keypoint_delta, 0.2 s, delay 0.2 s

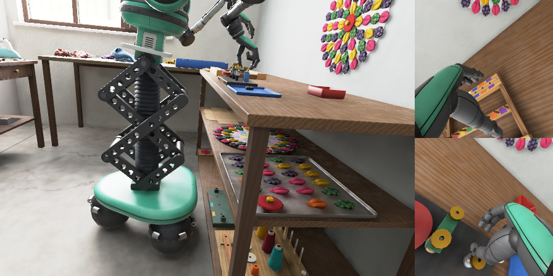R 184 30 1197, 0 100 0, 100 0 9, 32, tips 21 24 124, 24 71 125, 7 71 125, -10 41 65, -21 39 59. L 198 -134 1589, 0 100 0, -100 0 -10, 96, tips 15 12 123, 21 -106 124, 4 -106 125, -13 -107 122, -28 -104 102. Base. Camera 916, 3 31 95, 100 -9 0

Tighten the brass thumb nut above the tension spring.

R495500477505500500496500499t491501500i500500500m500500500r500500500l500500501 L500499499500501500500501500 B500500500
